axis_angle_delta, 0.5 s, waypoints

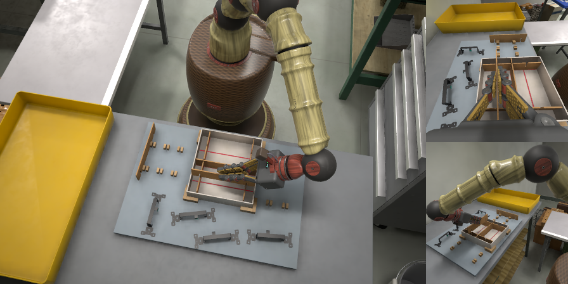R 620 196 934, 13 -79 -60, -98 -17 1, 2. Base. Camera 1030 310 1935, -44 -16 -88, -36 93 0

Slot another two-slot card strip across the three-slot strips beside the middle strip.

position: -0.1 0.0 -3.1; rotation: 0.72 -0.20 0.66 0.7; gripper: 0.0
base: 0.0 0.0 0.0
